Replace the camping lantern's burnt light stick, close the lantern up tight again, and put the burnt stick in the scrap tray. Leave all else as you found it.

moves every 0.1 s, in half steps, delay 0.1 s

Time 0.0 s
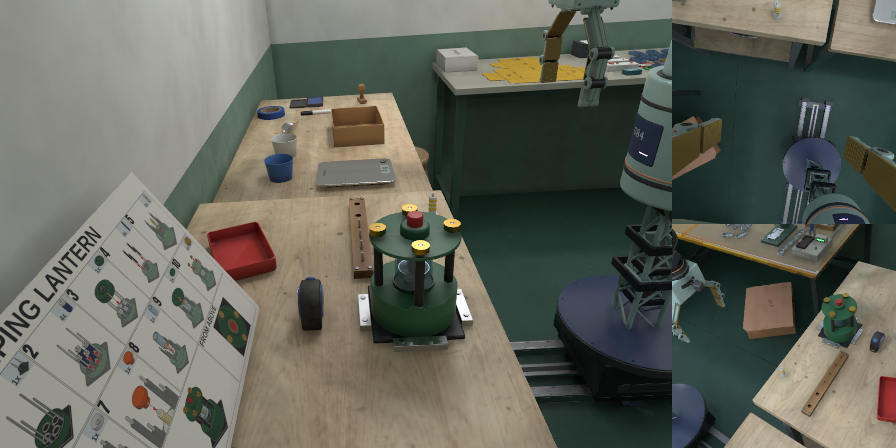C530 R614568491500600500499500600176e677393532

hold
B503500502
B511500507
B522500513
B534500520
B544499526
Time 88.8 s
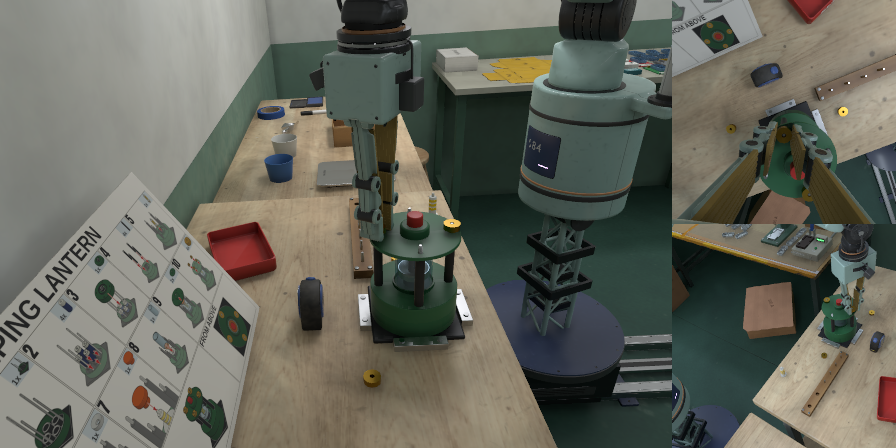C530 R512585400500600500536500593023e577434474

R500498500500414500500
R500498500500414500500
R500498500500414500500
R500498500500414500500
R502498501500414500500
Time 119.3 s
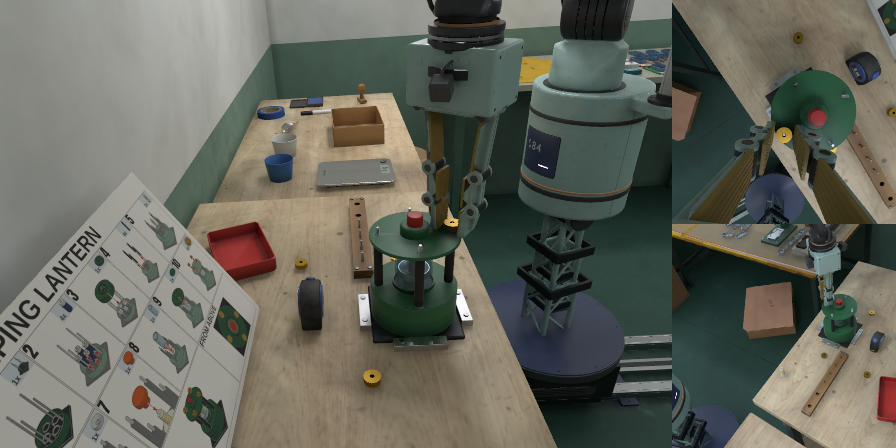C530 R539585400500600500434500575031e592424473

R500500500500584500500
R500500500500584500500
R500500500500584500500
R500500500500586500500
R500500500500586500500
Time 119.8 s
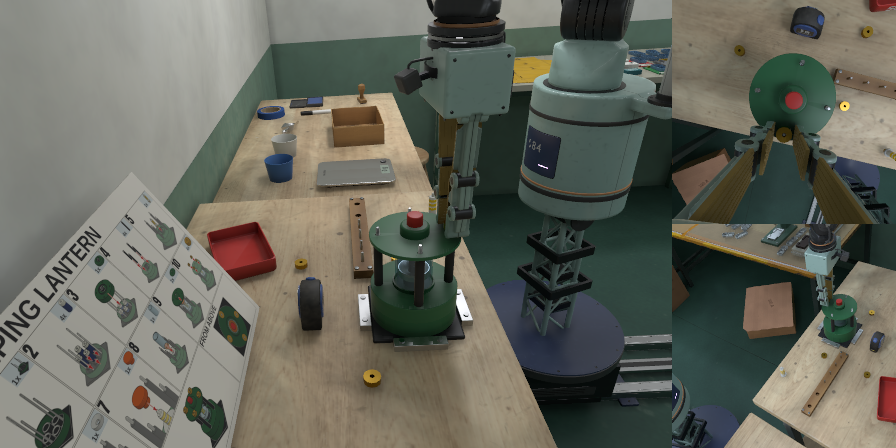C530 R539585400500600500504500600031e592424473

R500500500500586500500
R500500500500584500500
R500500500500584500500
R500500500500584500500
R500500500499584502500
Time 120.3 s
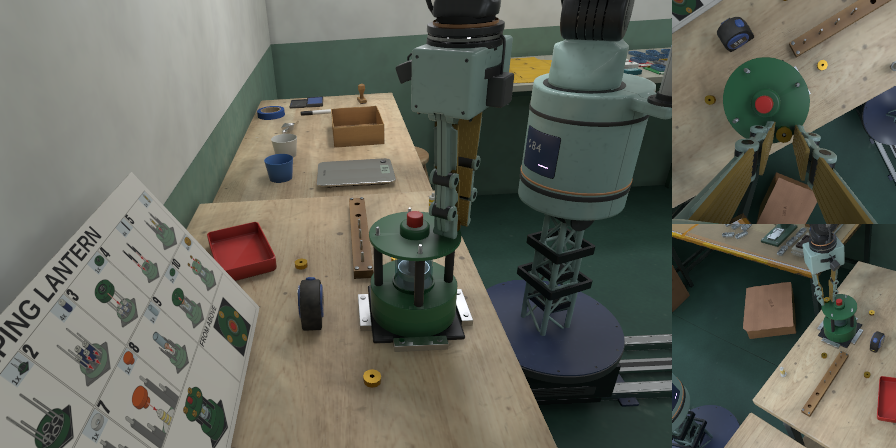C530 R539585400500600500572499569031e592424473

R500500500499586502500
R502500501500572500469
R500500500500540500500
R500500500500512500500
hold
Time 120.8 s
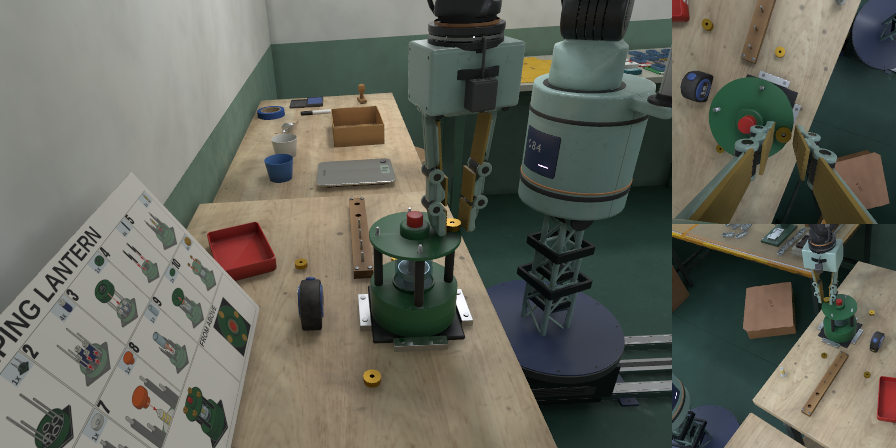C530 R539585400500600500598500520029e592424474

hold
hold
hold
hold
R500498500500466500500
R500498500500432500500
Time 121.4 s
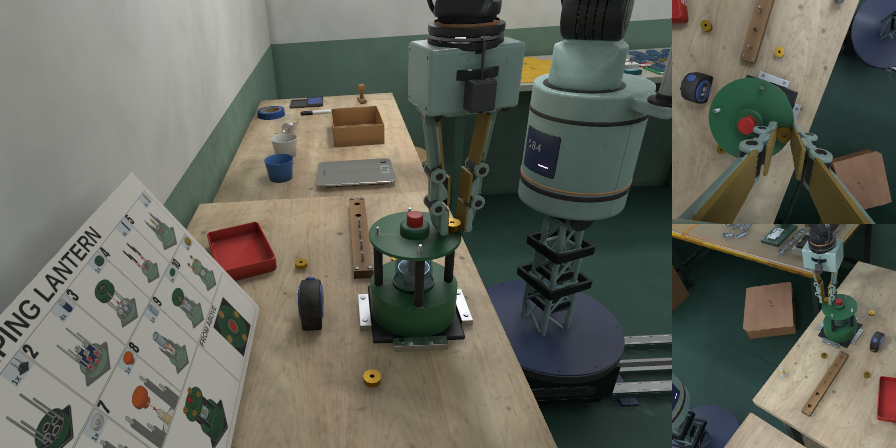C530 R539585400500600500596500528023e592424474

R500498500500414500500
R500498500500414500500
R500498500500414500500
R500498500500414500500
R500498500500414500500
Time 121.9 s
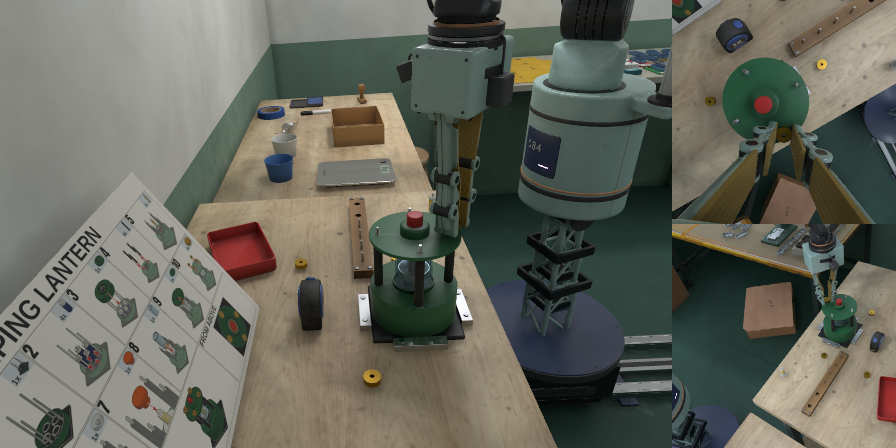C530 R539585400500600500556500583023e592424474

R500498500500414500500
R500498500500414500500
R500498500500414500500
R500498500500414500500
R500498500500414500500
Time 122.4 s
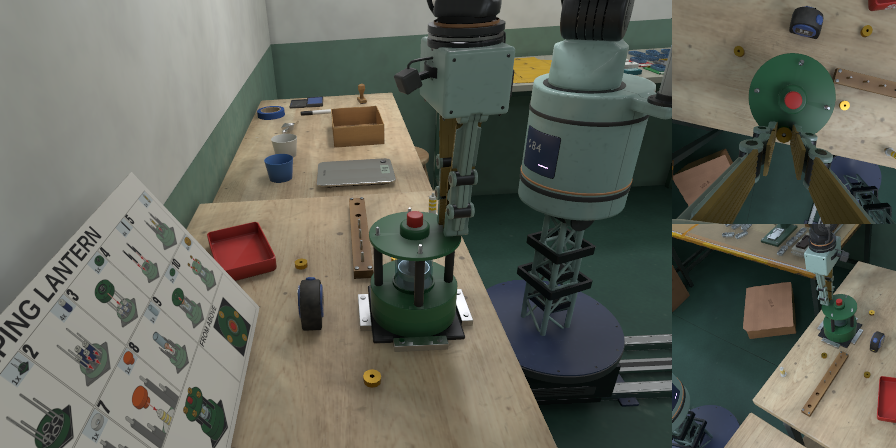C530 R539585400500600500475500597023e592424474

R500498500500414500500
R500498500500414500500
R500498500500414500500
R500498500500414500500
R500498500500414500500
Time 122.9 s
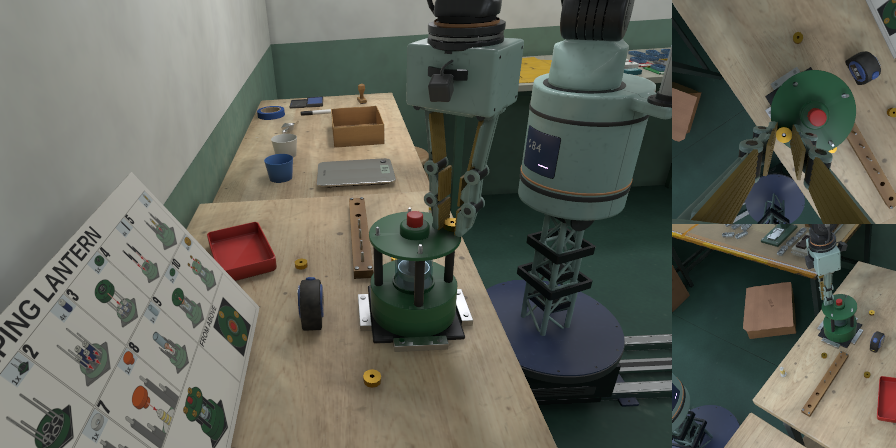C530 R539585400500600500419500558023e592424474

R500498500500414500500
R500498500500414500500
R500498500500414500500
R500498500500414500500
R500498500500414500500
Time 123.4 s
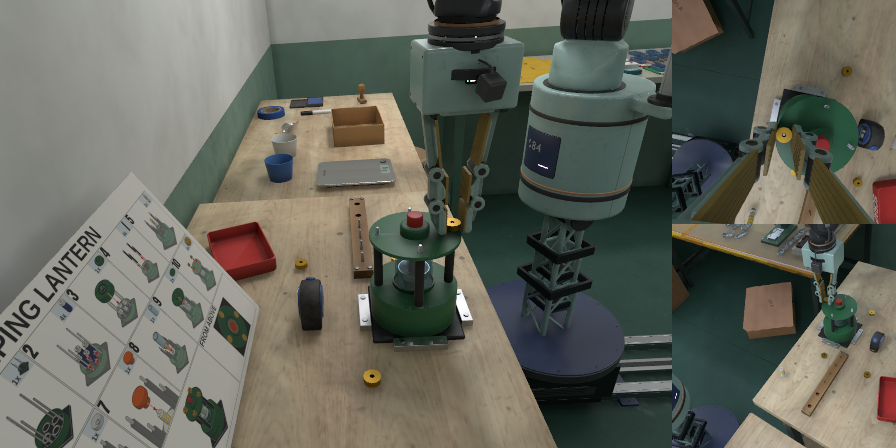C530 R539585400500600500403500477023e592424474

R500498500500414500500
R500498500500414500500
R500498500500414500500
R500498500500414500500
R500498500500414500500
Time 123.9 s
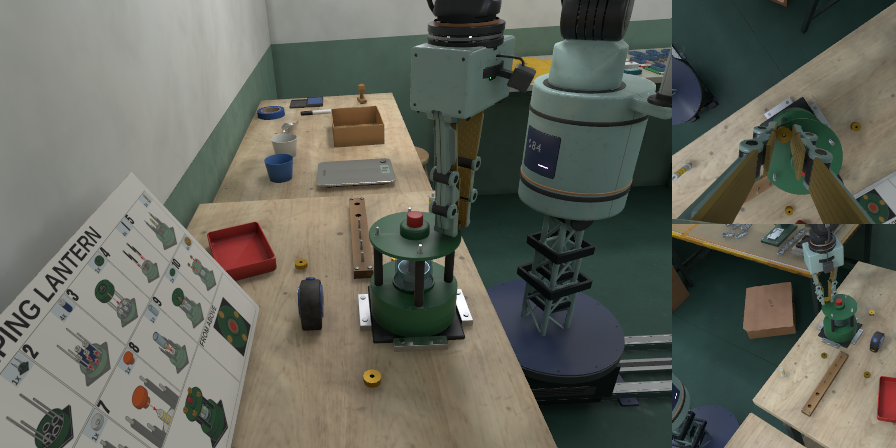C530 R539585400500600500446500416023e592424474

R500498500500414500500
R500498500500414500500
R500498500500414500500
R500498500500414500500
R500498500500422500510
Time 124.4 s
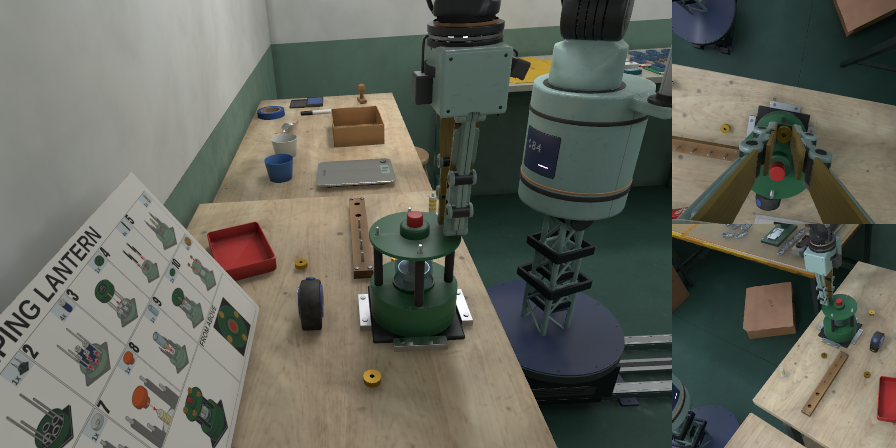C530 R539585400500600500521500402023e592424474

R500498500500450500508
hold
hold
R500500500500510500500
R500502500500538500500
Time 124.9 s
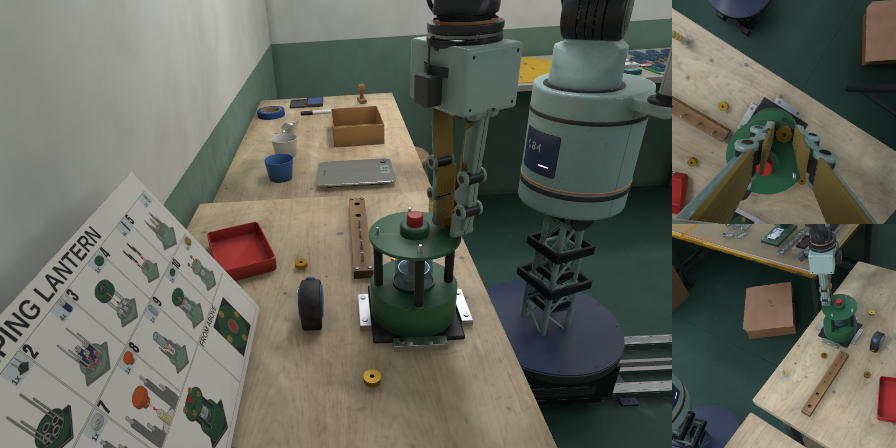C530 R539584400500600500540500408032e592423474

R500500500500568500500
R500500500500584500500
R500500500500588500500
R500500500502588501500
R500500500502588501500
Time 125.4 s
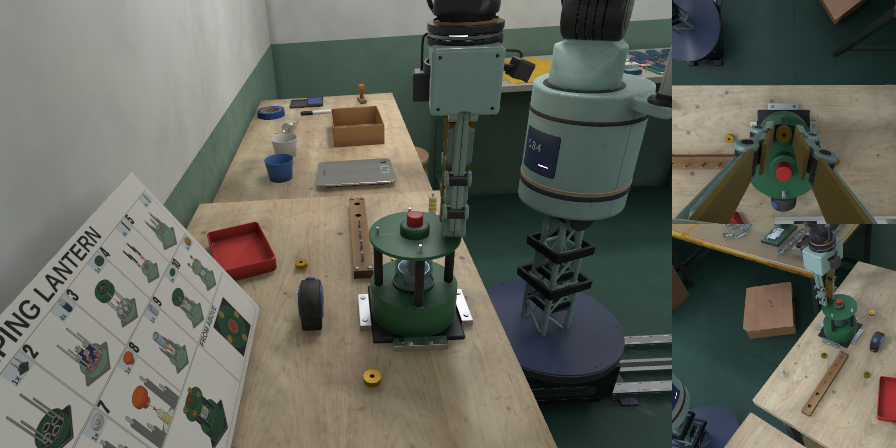C530 R539584400500600500471500404031e592424474

R500500500500586500500
R500500500500586500500
R500500500500586500500
R500502500500586500500
R502500501500588500500
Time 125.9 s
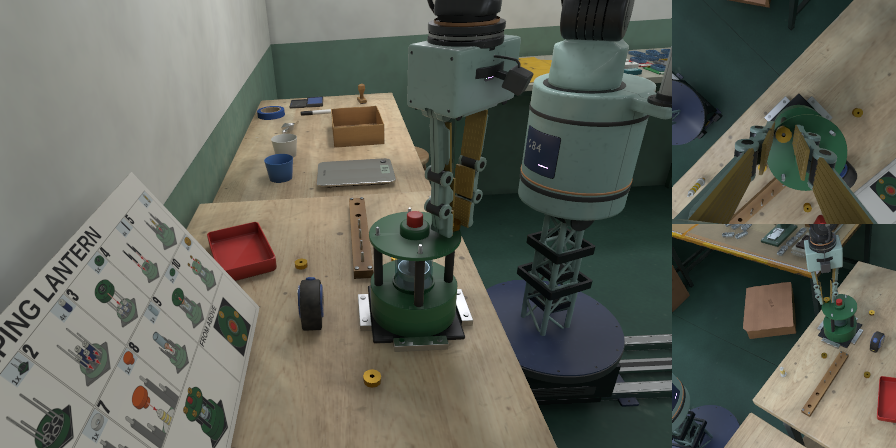C530 R539584400500600500416500445031e592424474

R500500500500588500500
R500500500500586500500
R500500500500586500500
R500500500500586500500
R500500500500586500500
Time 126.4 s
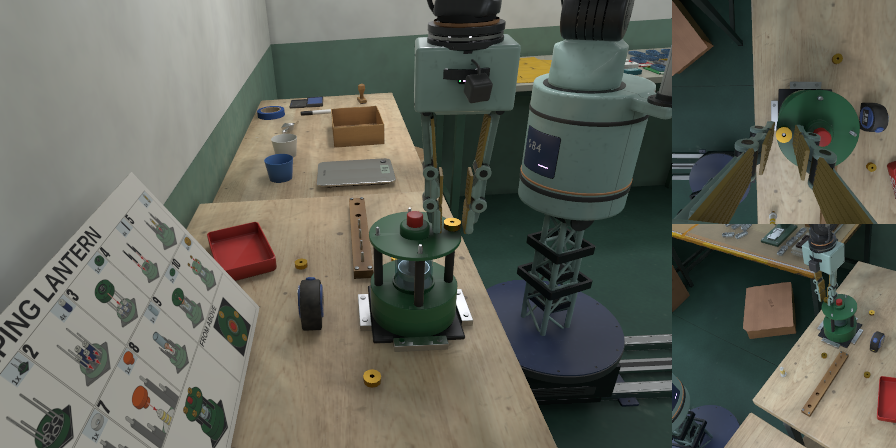C530 R539584400500600500404500528031e592424474

R500500500500586500500
R500500500500586500500
R500500500500586500500
R500502500500588500500
R500500500500588500500
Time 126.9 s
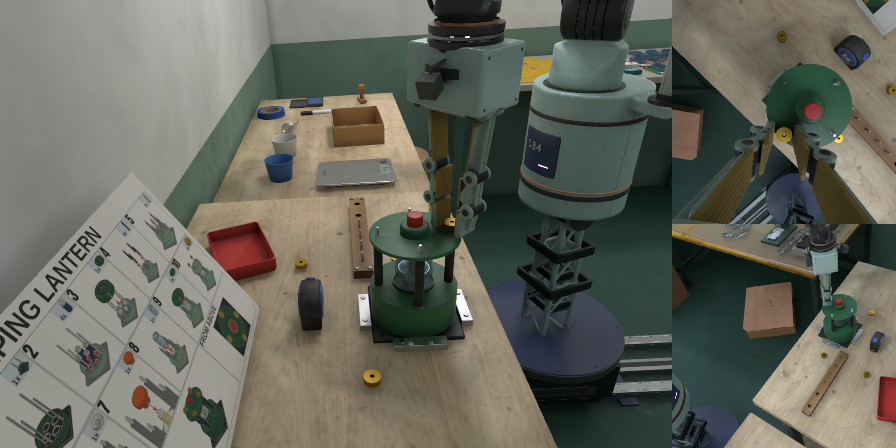C530 R539585400500600500444500583031e592424474

R500500500500586500500
R500500500500586500500
R500500500500586500500
R500500500500586500500
R500500500500586500500
